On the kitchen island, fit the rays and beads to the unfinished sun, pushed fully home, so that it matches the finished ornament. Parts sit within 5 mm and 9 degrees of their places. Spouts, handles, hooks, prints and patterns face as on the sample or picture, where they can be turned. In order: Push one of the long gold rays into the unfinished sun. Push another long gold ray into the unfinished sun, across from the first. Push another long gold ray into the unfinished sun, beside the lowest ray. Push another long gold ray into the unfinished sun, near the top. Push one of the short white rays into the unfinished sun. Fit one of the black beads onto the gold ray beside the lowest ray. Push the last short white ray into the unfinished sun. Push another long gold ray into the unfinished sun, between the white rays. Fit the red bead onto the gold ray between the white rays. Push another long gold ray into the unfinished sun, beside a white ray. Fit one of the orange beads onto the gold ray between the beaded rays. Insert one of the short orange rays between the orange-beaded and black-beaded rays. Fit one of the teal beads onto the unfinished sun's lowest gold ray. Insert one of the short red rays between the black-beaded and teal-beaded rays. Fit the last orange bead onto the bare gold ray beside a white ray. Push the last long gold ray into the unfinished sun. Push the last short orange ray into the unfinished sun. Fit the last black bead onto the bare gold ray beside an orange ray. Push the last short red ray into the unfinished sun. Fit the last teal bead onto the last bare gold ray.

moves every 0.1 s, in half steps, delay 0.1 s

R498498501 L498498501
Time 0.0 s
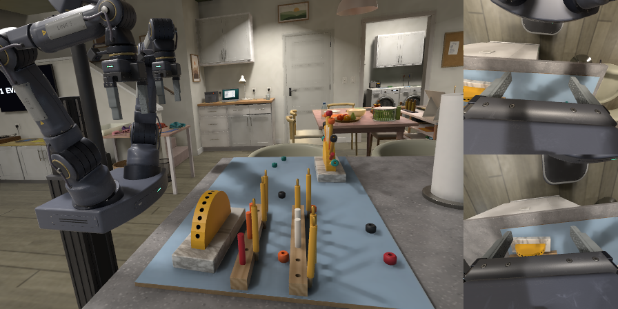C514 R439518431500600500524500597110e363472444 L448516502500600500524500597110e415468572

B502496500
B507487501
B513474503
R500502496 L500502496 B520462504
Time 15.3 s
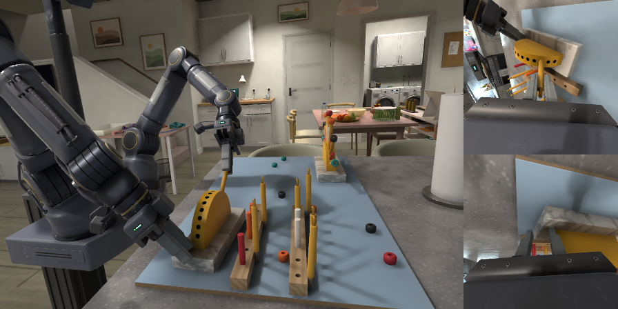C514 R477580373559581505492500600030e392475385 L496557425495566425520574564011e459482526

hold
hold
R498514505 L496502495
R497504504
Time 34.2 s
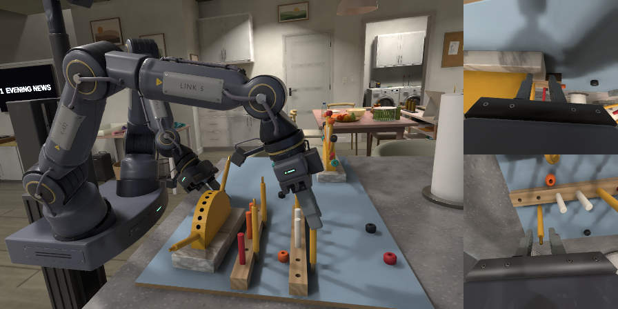C514 R536565366533594492524500597030e442492389 L493580426564568465546502589030e434476487

R499514503
R498504501
hold
hold
hold
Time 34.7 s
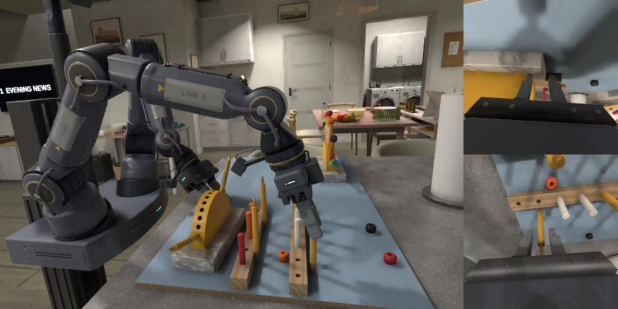C514 R536568366533594492524500597030e443493389 L493580426564568465546502589030e434476487

hold
hold
R500500500
hold
hold
R499500503500500500470
hold
hold
R500498500
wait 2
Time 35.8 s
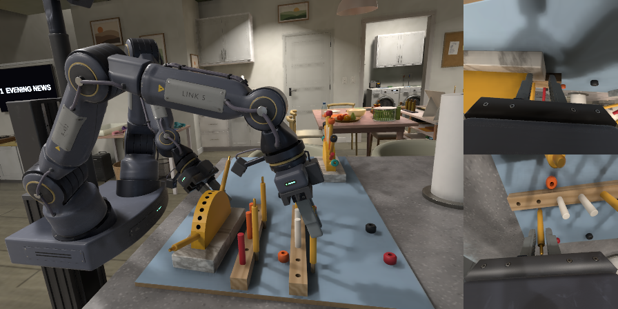C514 R536568366533594492524500597012e443494389 L493580426564568465546502589030e434476487

hold
R499488503
R499470503
R493452499502500499500
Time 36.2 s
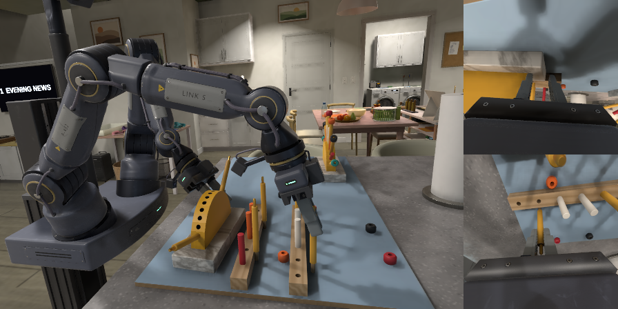C514 R536567366533594492524500597011e443493389 L493580426564568465546502589030e434476487

R483442497504502500500
R467444496513506498500
R452446492523508498500
R437452488531512496500
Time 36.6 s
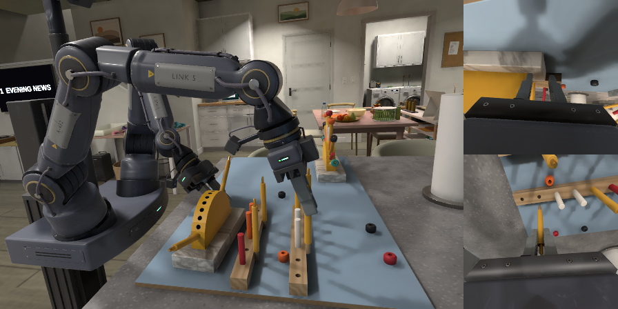C514 R532557365534594495526496596011e438490388 L493580426564568465546502589030e434476487

R428460488536512496500
R420470490536512496500
R416480491536512496500
R417490493536512496500
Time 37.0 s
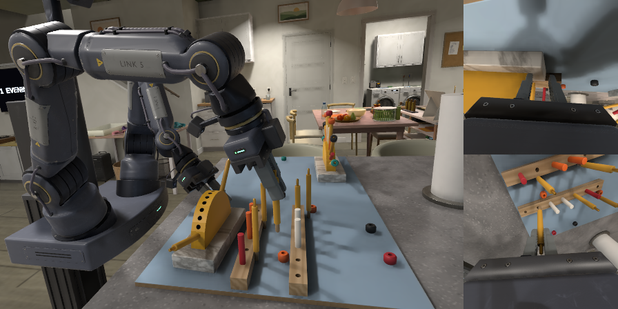C514 R517548363537591515534471590011e423484382 L493580426564568465546502589030e434476487

R415494494536514496500
R415500498536514496500
R413504504536512496500
R418508508535512494500
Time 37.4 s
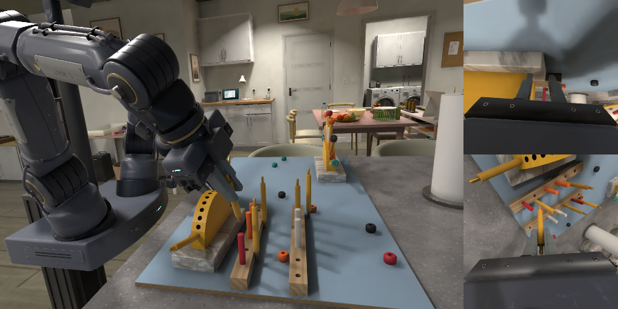C514 R499547361543583535541448575011e408480379 L493580426564568465546502589030e434476487

R421508511533512495500
R432512515525508497500
R445516520517504499500
R466518523509502500500
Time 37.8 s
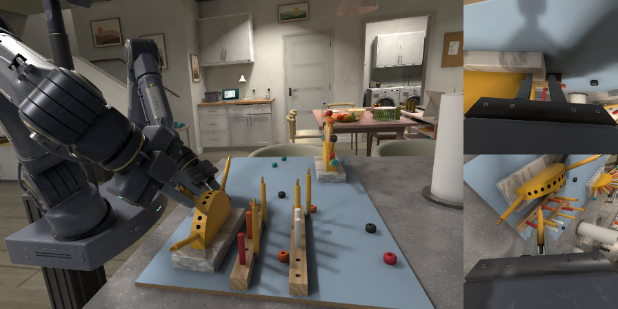C514 R484548363550573548544432559011e397477381 L493580426564568465546502589030e434476487

R490518520
R501514515
hold
R502502504
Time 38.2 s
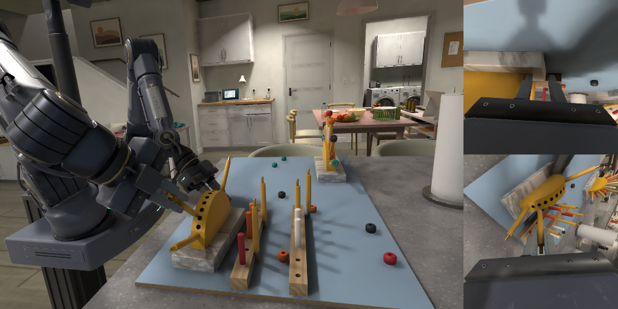C514 R478552367551569551544428554011e395476382 L493580426564568465546502589030e434476487

hold
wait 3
R503500501
hold
hold
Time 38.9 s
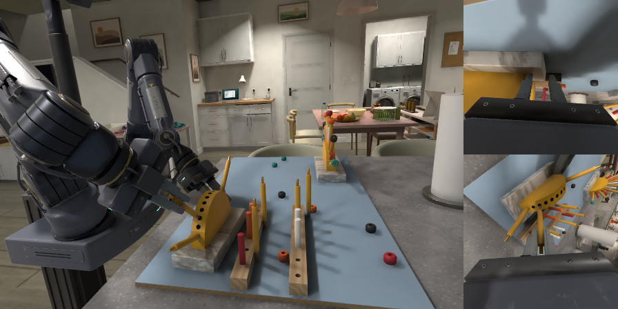C514 R478553368551570551544428554011e395476382 L493580426564568465546502589030e434476487

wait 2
R502502504
R503506507
R502506510
R502506510
R504506509
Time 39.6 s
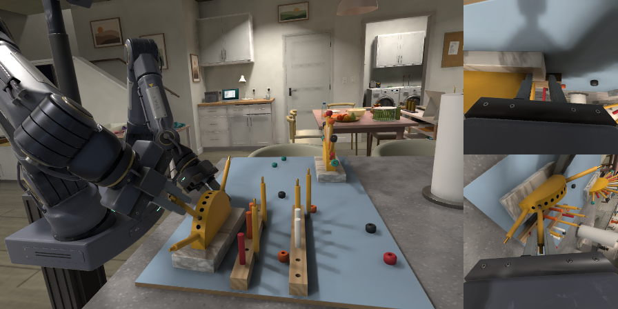C514 R478554369551569551544428554011e395476382 L493580426564568465546502589030e434476487

R505508511
R503508512
R505512515
R507516519
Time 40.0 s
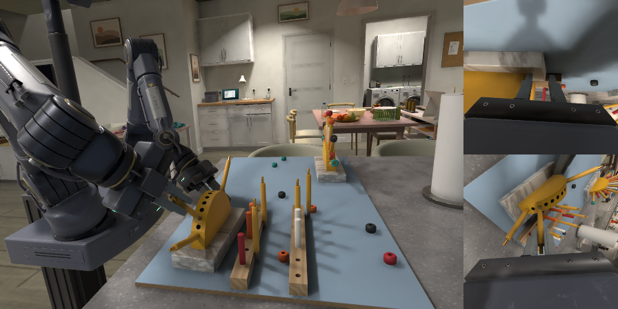C514 R479554369551569551544428554011e395476382 L493580426564568465546502589030e434476487

R508518521
R509522524
R511524528
R512526530
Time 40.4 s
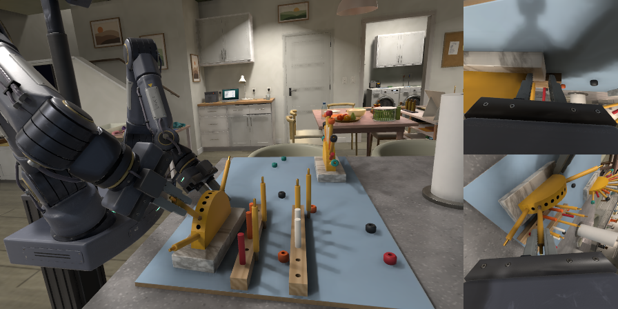C514 R478554369552569551544428554011e395476382 L493580427564568465546502589029e434476487

R512526530
R512526530
R512524530
R511524532
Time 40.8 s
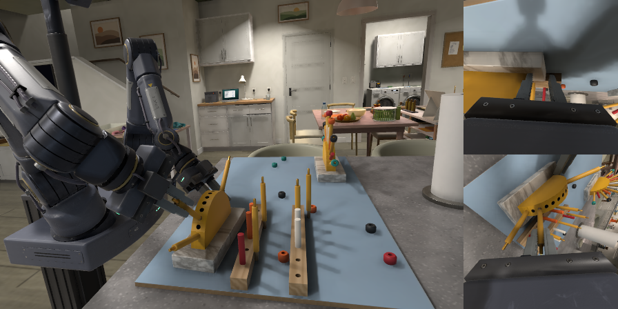C514 R479556371552569550544428554011e395476382 L493580427564568465546502589030e434476487

R511524532
R512524530
R512522530
R512524530
